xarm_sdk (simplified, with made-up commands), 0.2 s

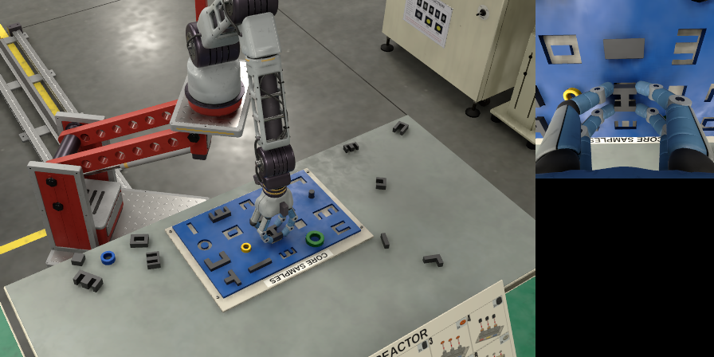R 506 -415 36, 0 0 -100, 76 65 0, 28, tips 18 -22 146, 18 23 146, -18 22 146, -18 -22 146. Base. Camera 644 -1684 1443, -9 72 -69, 99 13 1
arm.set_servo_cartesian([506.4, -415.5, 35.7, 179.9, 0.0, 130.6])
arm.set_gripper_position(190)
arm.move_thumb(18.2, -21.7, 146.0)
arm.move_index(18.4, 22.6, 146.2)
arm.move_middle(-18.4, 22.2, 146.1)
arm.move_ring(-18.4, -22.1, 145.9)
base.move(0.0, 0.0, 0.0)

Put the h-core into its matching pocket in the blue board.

arm.set_servo_cartesian([507.2, -414.9, 30.7, 179.9, -0.1, 130.6])
arm.set_gripper_position(90)
arm.move_thumb(18.2, -6.5, 140.3)
arm.move_index(18.4, -0.4, 137.5)
arm.move_middle(-18.4, 0.0, 137.4)
arm.move_ring(-18.4, -0.1, 137.3)
base.move(-0.1, 0.1, 0.0)
